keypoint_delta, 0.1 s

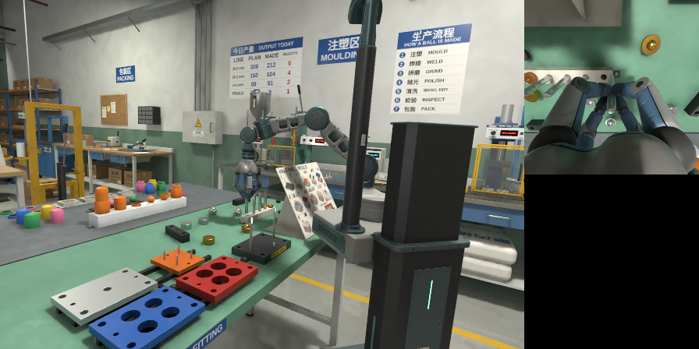R -54 276 1247, 0 100 1, -98 0 -21, 7, tips 0 -13 155, 13 0 155, 0 13 155, -13 0 155. Base. Camera 1207, 1 15 99, 100 -5 0

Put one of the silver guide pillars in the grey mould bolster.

R491499448492500499507500502t500517490i473500483m500473483r527500483 B500500500
